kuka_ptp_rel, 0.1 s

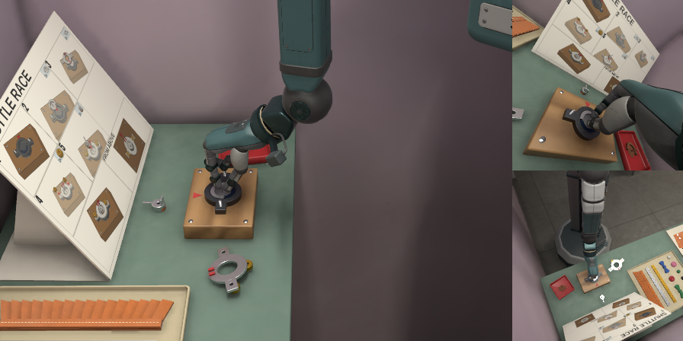R joints -20 91 91 -48 2, 538 189 57, 15 8 -99, 94 30 17, 0, tips 15 37 124, 17 53 126, 6 44 72. Torso joints 937. Base. Camera -212 913 861, 54 -59 -60, -75 -65 -4

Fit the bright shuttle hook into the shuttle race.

PTP_REL {A1 0.09, A2 0.09, A3 -0.03, A4 -0.06, A5 -0.06}
SET_thumb({thumb_x -0.9, thumb_y -2.1, thumb_z 0.0})
SET_index({index_x 0.0, index_y 2.0, index_z 0.0})
